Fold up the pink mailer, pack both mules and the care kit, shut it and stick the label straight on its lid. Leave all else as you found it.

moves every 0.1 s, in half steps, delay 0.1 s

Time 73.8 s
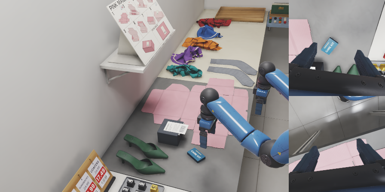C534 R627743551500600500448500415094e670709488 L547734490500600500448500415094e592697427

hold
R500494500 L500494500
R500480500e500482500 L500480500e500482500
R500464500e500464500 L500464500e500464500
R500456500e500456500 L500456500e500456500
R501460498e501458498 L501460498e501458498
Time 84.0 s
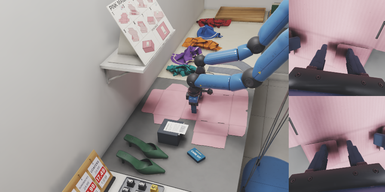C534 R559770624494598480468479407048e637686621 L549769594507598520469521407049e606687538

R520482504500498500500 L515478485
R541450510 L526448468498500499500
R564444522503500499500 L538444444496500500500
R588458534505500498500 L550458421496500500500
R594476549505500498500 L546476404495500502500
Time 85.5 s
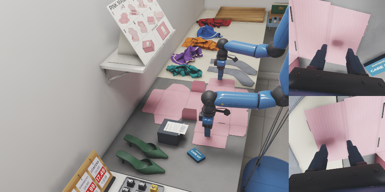C534 R603764669497599490469490406048e667696625 L556764532503599510468511406049e633699513

R510514523 L494514474
L499502493497500501500
L501498498
R502498501
hold
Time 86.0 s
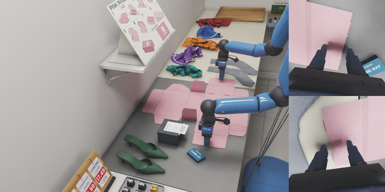C534 R607769676497600491469491406048e666696628 L555768523503600509468509406049e632698512

hold
R499500502
hold
hold
R504518495502502501500 L504518500
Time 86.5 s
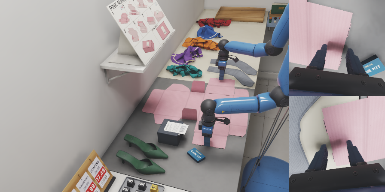C534 R607769677497600491469491406048e666696628 L555768523503600508468509406049e632698512

R506532490 L510532502
R502524484 L511524511
R497508481 L508508516
R495504485 L505502515
R497502490
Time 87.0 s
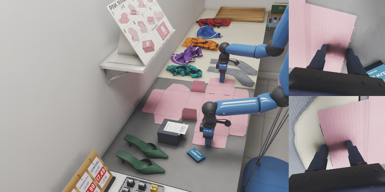C534 R607773674497600493468493406049e667696626 L557773525503600508468508406050e633698512

R497496492 L501494507
R497486490 L503486508
R496470488 L504470510
R496458483498500499500 L507458514503500499500
R495452476503500497500 L511452522497500501500
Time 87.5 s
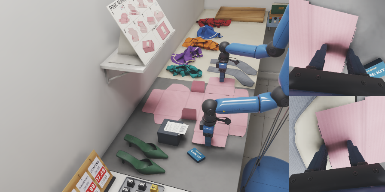C534 R607770674497600494468493406050e668697625 L556769526502600507468507406050e634699512

R491452468510500496500 L514452529490500504500
R487456458513500495500 L516454541485500505500
R489466459512500496500 L515464538486500503500
R503496499493500501500 L501496498505500498500
R517530544471500508500 L486532455528500490500
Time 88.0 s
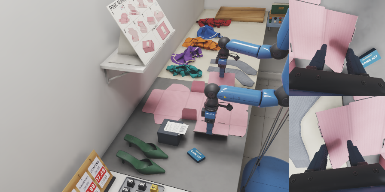C534 R605757667501600506467507406049e671698620 L559756532498600495468494405049e637699513

R515560558464500513500 L480562444536500487500
R512578539467500512500 L485576462534500490500
R501550503477500508500 L499550497525500493500
R492508473487500505500 L508510527512500496500
R491478468 L512478529
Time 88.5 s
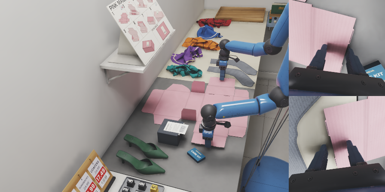C534 R607771675493598480468479408048e665695630 L556770524507597521469522408049e630698511

R494462472 L514460525
R493456460 L516456535
R488458450 L520458547
R482462445 L520460556505500498500
R478466437 L522464563
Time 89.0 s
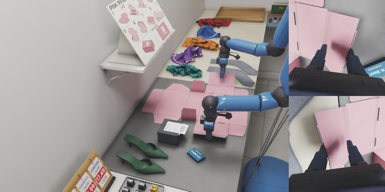C534 R605761667492597479468477408049e668697626 L559760532507597522469523408049e634699512

R477478430 L522476567
R478488433 L523488566
R488496456 L516496541
hold
L501500503
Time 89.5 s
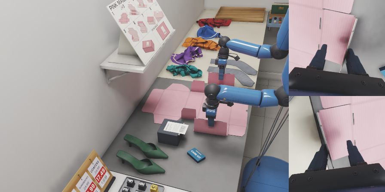C534 R600755652492597478468477408049e671698620 L564755547507597523469524408049e637699513

R498500499
R498506499500500500488 L498506499498500499487
R501536509508500497500 L492536494490502503500
R504564517518502494460 L486564488484502507460
R505558519520502493460 L485558483482500508460
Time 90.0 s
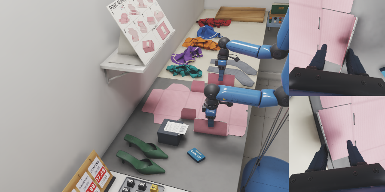C534 R600758653493598480468479408046e670698620 L563758546507598520468521408043e636699513

R507538520520500493468 L489538480480500507471
R506530518518500494500 L493530484482502508500
R503536508513500495500 L495534491485502505500
R500534500506500496500 L497532497491500501500
R499528497 L498528499
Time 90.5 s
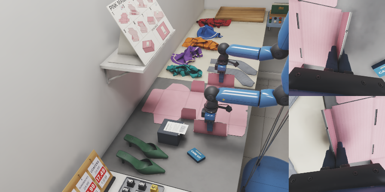C534 R602765659499600500467499406007e669697619 L561765541500600502467502406006e634698514

R499514493 L501512503
R497496490 L501494507
R494474482 L505472515
R493452475 L508450523501500498500
R490440461497500501500 L514440534503500499500
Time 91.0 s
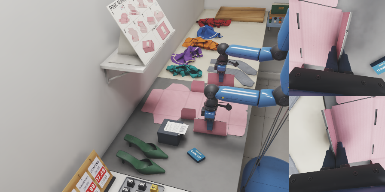C534 R601763658501600503467503406007e671698618 L560762542499600498467498406007e636699514

R488442450497500501500 L520440545503500499500
R483450441498500499500 L522448557501502498500
R481468440498500499500 L520466558501502498500
R494504478488500504500 L506502522511500494500
R508538518473500508500 L493536480525500491500
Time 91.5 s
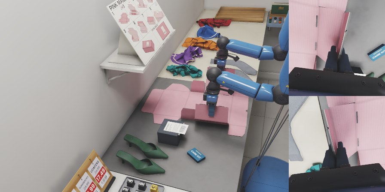C534 R598746648503599510467511406008e671698616 L564746551496600491468490406008e634698517

R513558536466500510500 L485556462531500487500
R512560533468500509540 L488558467531500489540
R507540516478502506540 L493538484521500491540
R502518496488502504540 L499516502513500495540
R499506493493500501540 L501506507506500496540
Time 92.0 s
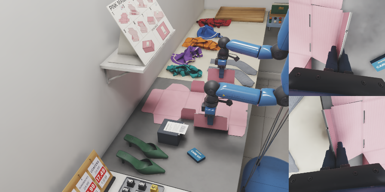C534 R601756657496600492467491406010e671698619 L561756543502600509467509406007e636699514

R501500498 L500500500503500499532
hold
hold
hold
R500496504498500499530 L499498497503500499530
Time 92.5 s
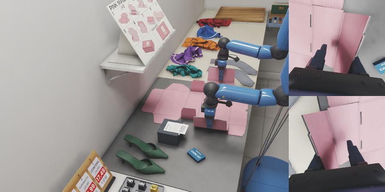C534 R601757656496599489467488406050e671698619 L561756544504599512467513406050e636699513

R507478525488500504500 L492478477512500496500
R522460537479500509500 L493460458521500491500
R553466513484500507500 L535466458516500493500
R583482476 L581482466
R598492451503500499500 L608492475497500501500
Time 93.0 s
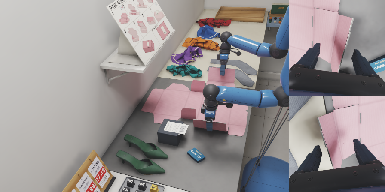C534 R606751660492597478468477408080e672698621 L563750537508597523468524408080e638699512

R597496442505500498469 L611496483495500502468
R588508439509500495500 L606510494490500503500
R571526438511500494500 L595526505488500504500
R542558446513500495500 L566556514488500504500
R517582459512500496500 L537582521488500504500
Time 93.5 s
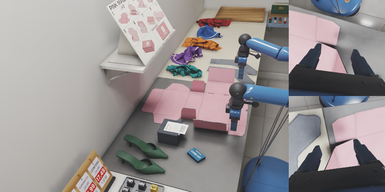C534 R631752645494599484467483407079e694698602 L592752533505599516468517407067e666696506

R499576476510500497500 L515578521490500503500
R492556488507500499500 L503556514493500501500
R493530495503500499500 L499528508
hold
R502500501 L500500500
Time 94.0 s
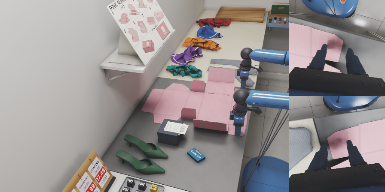C534 R632769638497600492467491406049e700697601 L596768538503600508468509406048e666695501

hold
hold
hold
R498500499
hold
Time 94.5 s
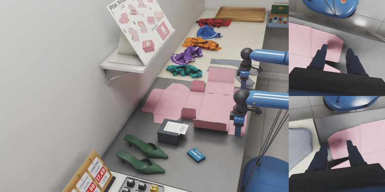C534 R632769639497600492467491406049e700697601 L596768538503600508468509406048e666695501

R498500499
hold
hold
R501518503 L502518505
R500534504 L504536512500502500500
R495526496 L504526517
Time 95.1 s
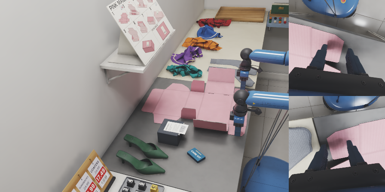C534 R632770639497600492467491406049e699697601 L597770538503600508468509406048e666695501

R493508486 L506508518
R495504485 L505504513
R496502490 L503502508
R497496492 L501496507
R496488490 L501488507
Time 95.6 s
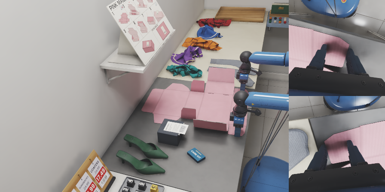C534 R631773638498600493467493406050e700697602 L597773541502600507467507406049e664696500

R496476488 L504474510
R496464483 L507462514
R495456476 L510454523
R494456474 L509454525505500498500
R500478494485500505500 L502476505513500495500
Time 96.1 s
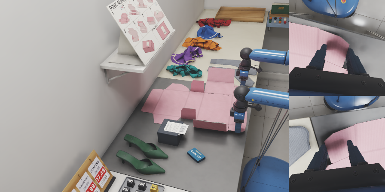C534 R630765636498600494467494406051e701697601 L598765542502600506467507406050e665696498

R508506518477500508500 L494506478523500492500
R508536527477500508500 L490536472523500492500
R507554520482500506500 L492554482519500495500
R499538497490500504500 L500538504
R492508477 L508508523503500499500
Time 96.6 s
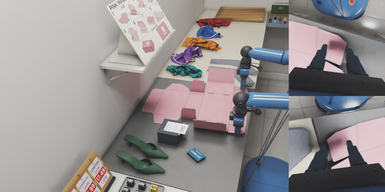C534 R631769639492597479468478408049e696698601 L597769539508597522468523408048e667696504

R492480473 L510482523
R495464476 L511464522
R492460467 L514458529
R489460459 L516458539
R486462455 L514462545
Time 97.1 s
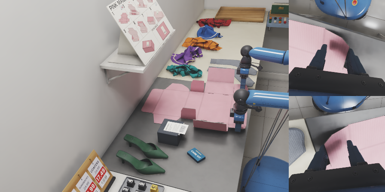C534 R630764634492597478468477408049e699697600 L599764545507597522468523408048e667695501

R482468449498500499500 L516468550
R479478440503500499500 L521478560497502501500
R476490432505500498500 L524490568495502502500
R476506427503500499500 L525506571497500501500
R476522432 L524522568
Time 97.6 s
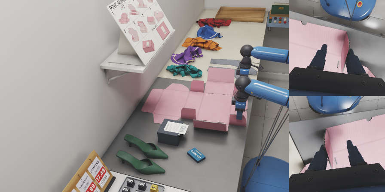C534 R625757618493598480468479408049e704697604 L604757560507598520467521408048e661696496

R478540443 L521538558
R484550455 L515550547
R490548472 L509550530
R495540485 L505540515
R499522493 L503522503
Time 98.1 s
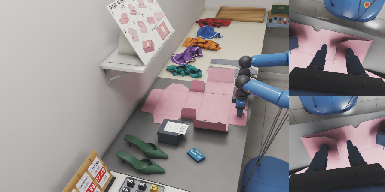C534 R620768605493598481468480408049e702697610 L609767574507598519468520408048e652698499

R499508497
hold
hold
R498464504500492500500 L493464501500504500500
R499426508500484500500 L483424504498512499500
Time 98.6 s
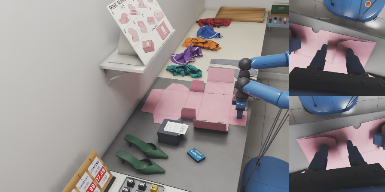C534 R619770604493598482468480407049e701697610 L609770575506598519467520408048e651698500

R498424510502476501500 L471418508497522501500
R501444509504468500500 L465436512497530503500
R501466507504464500500 L463458515494534504500
R502482505504464500500 L463474515494534504500
R501490503506464500500 L465486516494534504500
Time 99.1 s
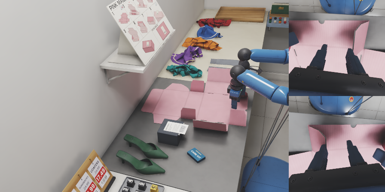C534 R619754606498599483491483402049e700698610 L602753577508599515448517416048e647699506

R501494503506466500500 L469492518494534504540
R503498503506466500500 L473494517496534505540
R503500503504464500540 L475496518497534503540
R504502502504464502540 L476500521497534503540
R501506503506466502540 L476502522498534506538
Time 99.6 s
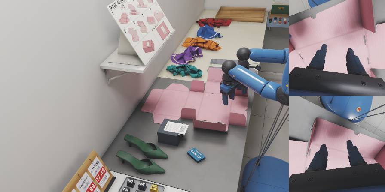C534 R620753607502599489528489405049e698698611 L593750582508599507421511440063e638699518

R501508503506466502540 L478504521498534506500
R501506503504464502533 L480506522498534504500
R503508503504466502500 L480508522498534504500
R503510503503466503500 L482508523498534506500
R504512502503464503500 L485510522500534504500
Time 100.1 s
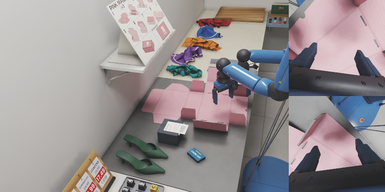C534 R620755608503600494556493417089e698698611 L587752588506600503406507466094e633698524

R503512503503464503500 L485512522500534504500
R502512505504466502500 L485516522498534504500
R503512508504466502500 L484518524498534504500
R504512510501466503500 L485524522500534504500
R507512516501466503500 L487528521500534504500
